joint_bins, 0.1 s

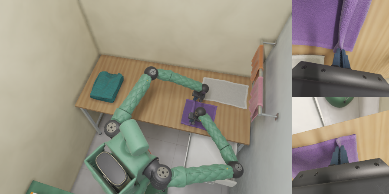R joints 71 39 -81 111 -92 81 -140, 671 -41 887, -15 26 -96, -48 83 30, 4. L joints 102 17 -125 78 107 -80 83, 874 83 888, -15 26 -96, -47 83 30, 4. Torso joints 668. Base. Camera -103 -501 2698, 31 44 -84, 72 -69 -10

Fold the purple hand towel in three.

126 129 128 126 129 126 125 0 126 126 128 124 128 126 127 14 128 128 128 128
